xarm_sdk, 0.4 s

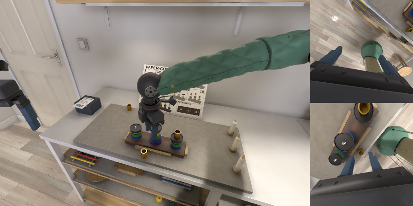R 576 -3 163, 0 0 -100, -88 -48 0, 43. L 447 364 326, 0 0 -100, 0 -100 0, 110. Camera 149 0 585, 83 -3 -55, -4 -100 0
right.set_servo_cartesian([575.9, -2.8, 162.6, -180.0, -0.1, -61.3])
right.set_gripper_position(329)
left.set_servo_cartesian([447.0, 363.7, 326.3, 179.9, 0.0, 0.0])
left.set_gripper_position(850)

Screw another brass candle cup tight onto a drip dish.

right.set_servo_cartesian([568.7, 29.3, 107.5, -180.1, 0.1, -44.9])
left.set_servo_cartesian([446.8, 364.1, 326.2, 179.8, 0.0, 0.0])
